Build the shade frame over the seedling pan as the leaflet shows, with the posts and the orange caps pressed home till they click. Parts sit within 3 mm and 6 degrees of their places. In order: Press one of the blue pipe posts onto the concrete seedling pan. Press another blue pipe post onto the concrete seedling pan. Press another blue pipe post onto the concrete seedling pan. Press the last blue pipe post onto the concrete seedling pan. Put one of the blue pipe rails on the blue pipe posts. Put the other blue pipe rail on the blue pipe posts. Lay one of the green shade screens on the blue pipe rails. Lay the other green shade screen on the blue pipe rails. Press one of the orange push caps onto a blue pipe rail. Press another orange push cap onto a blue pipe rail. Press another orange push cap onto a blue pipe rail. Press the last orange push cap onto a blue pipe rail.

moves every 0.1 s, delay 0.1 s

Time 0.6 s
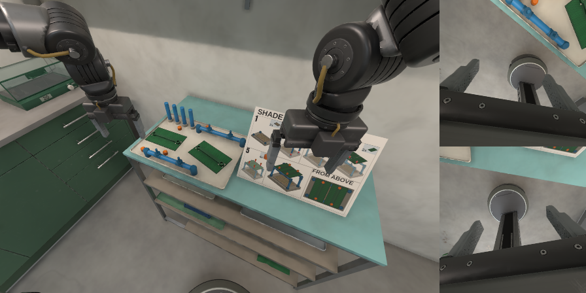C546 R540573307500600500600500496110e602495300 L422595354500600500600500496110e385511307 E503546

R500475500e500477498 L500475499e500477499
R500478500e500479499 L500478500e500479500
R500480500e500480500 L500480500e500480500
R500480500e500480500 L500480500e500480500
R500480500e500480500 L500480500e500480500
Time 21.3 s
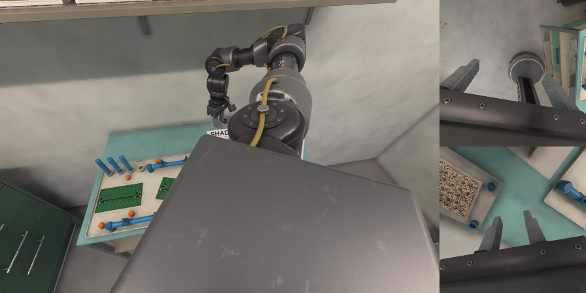C551 R494648406500600500444500417038e546552386 L360594194500600500533500594110e393509145 E430551

R455505468
R454505469
R453504471e458505507
R451503473e453503505
R450502476
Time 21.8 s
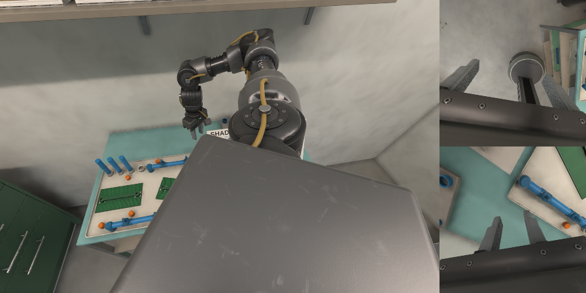C551 R470650389500600500444500417038e527556390 L360594194500600500533500594110e393509145 E430551

R449502477
R449501479
R449501481
R448500483
R447500483
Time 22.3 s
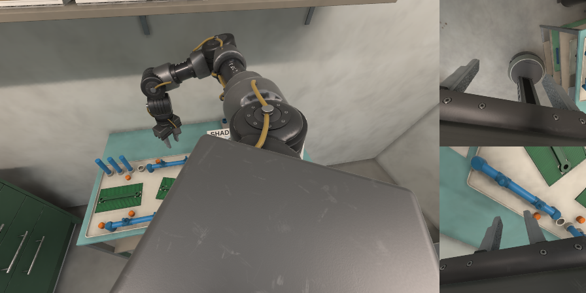C551 R443651378500600500444500417038e500559388 L360594194500600500533500594110e394508145 E430551

R447500484
R446499486e448501480
R446499487e450499477
R446499487e448496472
R447500488e450495468
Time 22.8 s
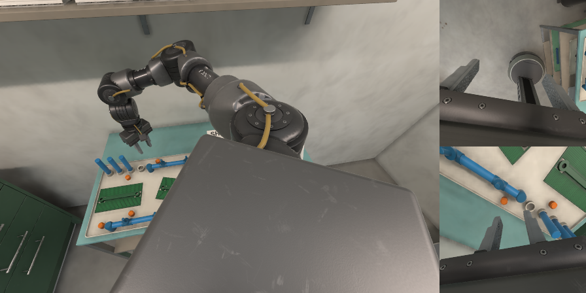C551 R414651370500600499444500417038e472560378 L360593194500600500533500594110e394508145 E430551

R449500489e452495464
R455502491e457503463
R465502494e467504467
R478505496
R489503499
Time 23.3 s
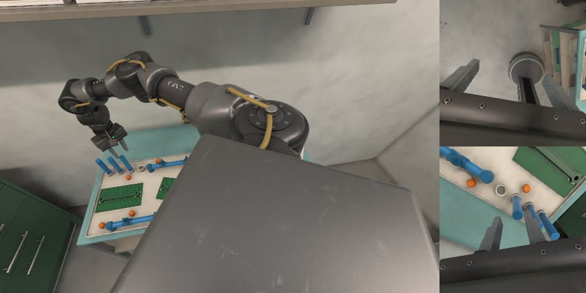C551 R391652365500600499444500417038e448561360 L360594194500600500533500594110e394509145 E430551

R498502500
hold
hold
R500509501
R500519500
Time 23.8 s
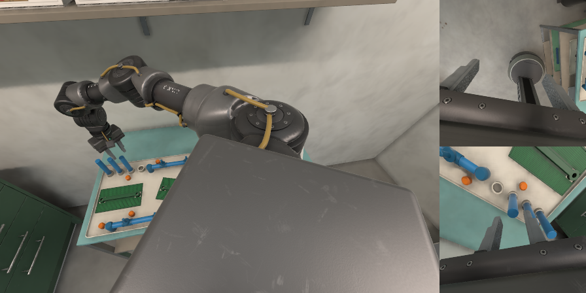C551 R389653364500600500444500417038e445561356 L360594194500600500533500594110e393509145 E430551

R500528500
R500532500
R500530500
R500524500
R500518500
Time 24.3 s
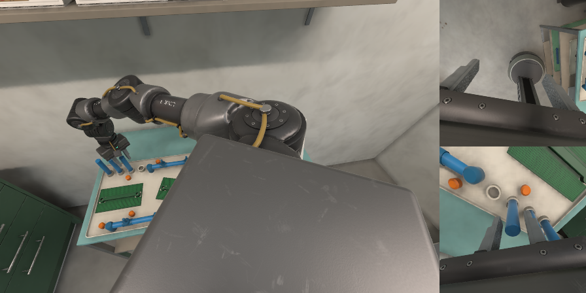C551 R389668364500600499444500417038e442571350 L360594194500600500533500594110e394509145 E430551

R500514500
R500507501
R500503500
hold
R500500500500500500462
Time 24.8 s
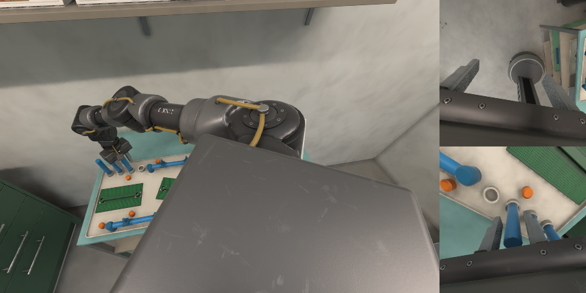C551 R389673364500600500444500417038e441576345 L360594194500600500533500594110e394509145 E430551

hold
hold
hold
hold
hold
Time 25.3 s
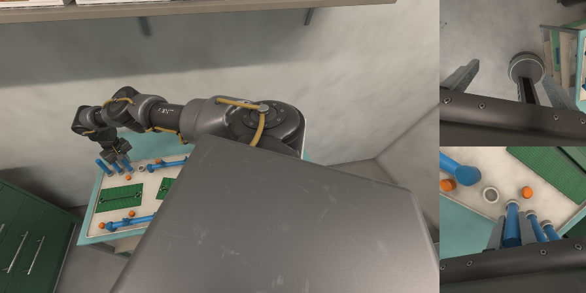C551 R389673364500600500444500417021e441576345 L360594194500600500533500594110e394509145 E430551

R501498500
R501488500
R502477501
R509471504
R519472508500500500500
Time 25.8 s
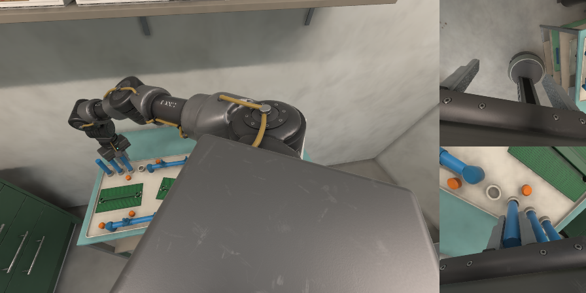C551 R389667365500600500444500417021e443572350 L360594194500600500533500594110e394509145 E430551

R532477516
R543484521
R549492523
R551496524
R551500523
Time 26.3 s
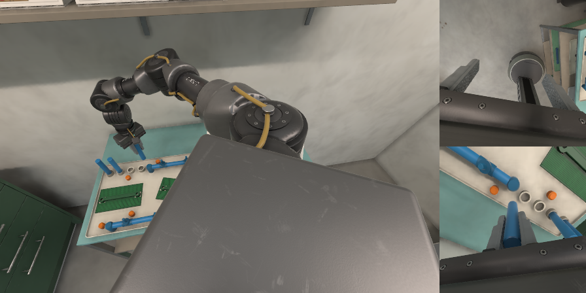C551 R409658374500600500444500417021e462563371 L360594194500600500533500594110e393509144 E430551

R551502521
R552503521
R552504520
R553505519
R552504518
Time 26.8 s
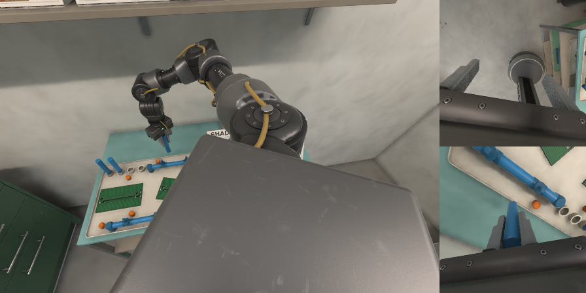C551 R437659386500600500444500417021e488562385 L360594194500600500533500594110e394509145 E430551

R552503518
R553502517
R553499516
R553496515
R553492516
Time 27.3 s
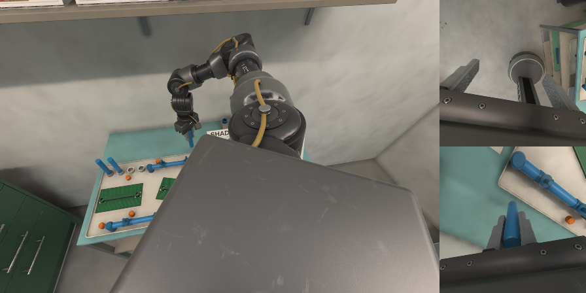C551 R465660396500600500444500417021e514560390 L360594194500600500533500594110e394509145 E430551

R552489516
R551487516
R551486516
R550485516
R550487516e540494487
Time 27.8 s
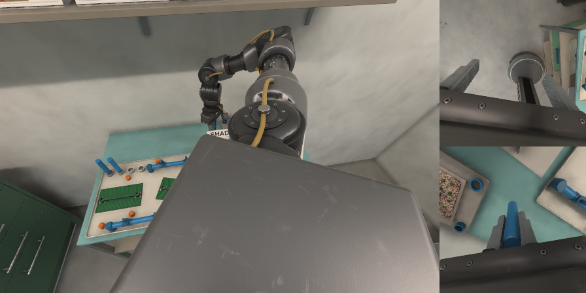C551 R493654405500600500444500417021e540554388 L360594194500600500533500594110e393509145 E430551

R545493515e533497488
R539500513e524499490
R526509509
R512515505
R504511502
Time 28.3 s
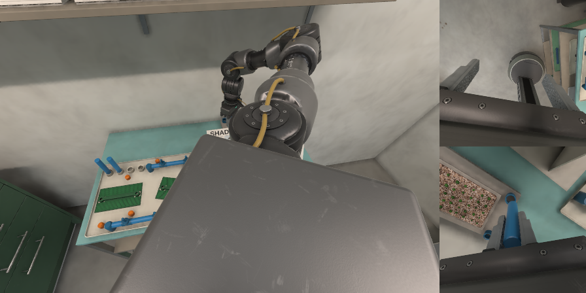C551 R512652412500600500444500417021e555551383 L360593194500600500533500594110e393508145 E430551

R501504501
hold
hold
hold
hold
